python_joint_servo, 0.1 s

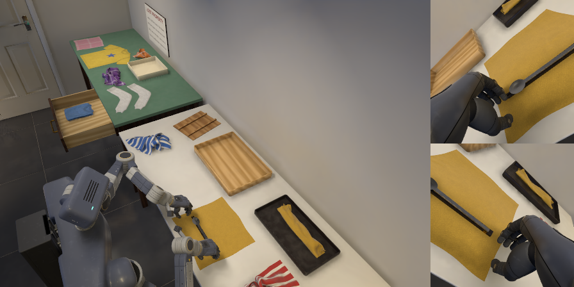R joints 47 51 -76 124 29 -99 50, 433 -132 865, 0 0 -100, 100 6 0, 31, tips 15 24 124, 21 70 126, 4 70 125, -12 70 122, -27 73 109. L joints 45 78 -92 122 43 -84 75, 437 115 865, 0 0 -100, -100 5 0, 27, tips 15 -27 124, 21 -69 125, 4 -70 126, -12 -70 122, -28 -73 110. Torso joints 485. Base. Camera 108 -763 2159, 38 65 -66, 86 -50 0
right.servo_j([0.814, 0.892, -1.329, 2.162, 0.505, -1.723, 0.874])
right.gripper.move(0.031)
right.move_thumb(0.015, 0.024, 0.124)
right.move_index(0.021, 0.070, 0.126)
right.move_middle(0.004, 0.070, 0.125)
right.move_ring(-0.012, 0.070, 0.122)
right.move_little(-0.027, 0.073, 0.109)
left.servo_j([0.783, 1.368, -1.605, 2.131, 0.759, -1.468, 1.301])
left.gripper.move(0.027)
left.move_thumb(0.015, -0.027, 0.124)
left.move_index(0.021, -0.069, 0.125)
left.move_middle(0.004, -0.070, 0.126)
left.move_ring(-0.012, -0.070, 0.122)
left.move_little(-0.028, -0.073, 0.110)
torso.move(0.485)
base.move(0.000, 0.000, 0.000)

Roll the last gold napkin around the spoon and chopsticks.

right.servo_j([0.827, 0.879, -1.353, 2.172, 0.481, -1.714, 0.875])
right.gripper.move(0.032)
right.move_thumb(0.015, 0.023, 0.124)
right.move_index(0.021, 0.070, 0.125)
right.move_middle(0.005, 0.071, 0.125)
right.move_little(-0.027, 0.072, 0.109)
left.servo_j([0.794, 1.360, -1.618, 2.136, 0.746, -1.461, 1.301])
left.gripper.move(0.031)
left.move_thumb(0.015, -0.024, 0.125)
left.move_index(0.021, -0.070, 0.126)
